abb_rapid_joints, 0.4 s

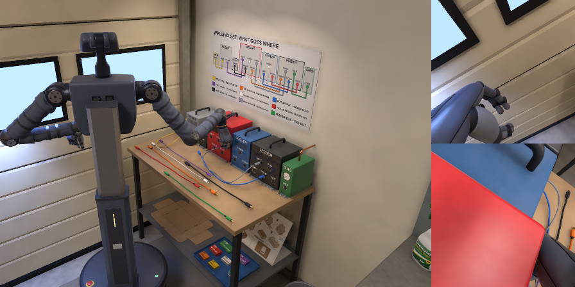R joints -6 34 43 82 16 -100 112, 291 -669 942, 42 10 -90, -79 -44 -42, 10, tips 12 36 124, 24 60 125, 6 60 125, -10 43 56, -22 42 51. L joints -5 53 -61 143 -25 -92 104, 288 201 986, 16 -11 -98, -86 -50 -9, 23, tips 15 -27 125, 24 -66 126, 7 -66 125, -10 -40 66, -22 -40 59. Torso joints 883. Base. Camera -1672 -212 1938, 88 -18 -44, -19 -98 3
T_ROB_R: MoveAbsJ [-5.9,34.4,42.9,81.8,15.7,-99.8,111.7], vmax, fine, tool0;
T_ROB_R: g_MoveTo 9.7;
T_ROB_R: Set_thumb [11.6,35.5,123.9];
T_ROB_R: Set_index [23.7,60.3,125.3];
T_ROB_R: Set_middle [5.6,60.3,124.7];
T_ROB_R: Set_ring [-9.9,42.9,55.6];
T_ROB_R: Set_little [-21.7,41.6,51.1];
T_ROB_L: MoveAbsJ [-4.6,53.1,-60.9,143.4,-24.5,-92.4,103.9], vmax, fine, tool0;
T_ROB_L: g_MoveTo 23.5;
T_ROB_L: Set_thumb [14.9,-27.5,124.6];
T_ROB_L: Set_index [24.1,-66.2,125.8];
T_ROB_L: Set_middle [6.7,-65.6,125.3];
T_ROB_L: Set_ring [-9.8,-40.3,66.2];
T_ROB_L: Set_little [-21.7,-39.5,59.4];
Set_torso [883.3];
Set_base [0.0,0.0,0.0];

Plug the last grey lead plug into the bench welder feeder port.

T_ROB_R: MoveAbsJ [-7.6,34.0,43.0,83.5,16.8,-99.8,112.4], vmax, fine, tool0;
T_ROB_R: g_MoveTo 0.0;
T_ROB_R: Set_thumb [16.2,56.3,116.1];
T_ROB_R: Set_index [21.4,48.5,121.5];
T_ROB_R: Set_middle [5.3,50.3,121.0];
T_ROB_R: Set_ring [-10.0,43.2,55.2];
T_ROB_R: Set_little [-21.1,40.7,51.9];
T_ROB_L: MoveAbsJ [-4.7,53.2,-60.9,143.4,-24.6,-92.3,104.1], vmax, fine, tool0;
T_ROB_L: g_MoveTo 24.0;
T_ROB_L: Set_thumb [15.1,-27.5,124.5];
T_ROB_L: Set_index [24.1,-66.3,125.8];
T_ROB_L: Set_ring [-9.8,-39.8,66.0];
T_ROB_L: Set_little [-21.6,-39.5,59.5];
Set_base [0.2,0.0,0.0];
